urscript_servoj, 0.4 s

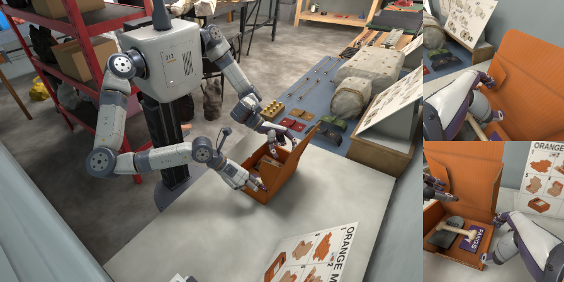R joints 39 41 -55 107 39 -54 67, 552 -79 871, -3 51 -86, 100 0 -3, 76, tips 20 1 124, 25 92 125, 6 92 125, -10 41 65, -21 39 58. L joints 33 16 -52 107 -20 -94 129, 607 80 933, 70 -32 -64, -41 -91 0, 63, tips 15 -8 124, 24 -86 126, 6 -86 125, -10 -40 67, -22 -39 60. Torso joints 707. Base. Camera 901 -546 1555, -57 51 -65, 70 72 -5
servoj([0.6840, 0.7092, -0.9663, 1.8713, 0.6854, -0.9508, 1.1776]) # right
rq_move(54) # right
set_thumb([0.020, 0.001, 0.124]) # right
set_index([0.025, 0.092, 0.125]) # right
set_middle([0.006, 0.092, 0.125]) # right
set_ring([-0.010, 0.041, 0.065]) # right
set_little([-0.021, 0.039, 0.058]) # right
servoj([0.5740, 0.2858, -0.9021, 1.8700, -0.3478, -1.6326, 2.2542]) # left
rq_move(88) # left
set_thumb([0.015, -0.008, 0.124]) # left
set_index([0.024, -0.086, 0.126]) # left
set_middle([0.006, -0.086, 0.125]) # left
set_ring([-0.010, -0.040, 0.067]) # left
set_little([-0.022, -0.039, 0.060]) # left
set_torso([0.707])
set_base([0.000, 0.000, 0.0000])

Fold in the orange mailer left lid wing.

servoj([0.6731, 0.7009, -0.9748, 1.8555, 0.6668, -0.9452, 1.1806]) # right
rq_move(59) # right
set_thumb([0.016, 0.003, 0.124]) # right
set_index([0.023, 0.092, 0.125]) # right
set_middle([0.006, 0.091, 0.125]) # right
servoj([0.4847, 0.5810, -0.8638, 2.1121, -0.1209, -1.3883, 2.1572]) # left
rq_move(87) # left
set_thumb([0.014, -0.008, 0.124]) # left
set_index([0.024, -0.088, 0.125]) # left
set_middle([0.006, -0.085, 0.125]) # left
set_little([-0.021, -0.039, 0.060]) # left
set_torso([0.706])
set_base([0.000, 0.000, -0.0002])
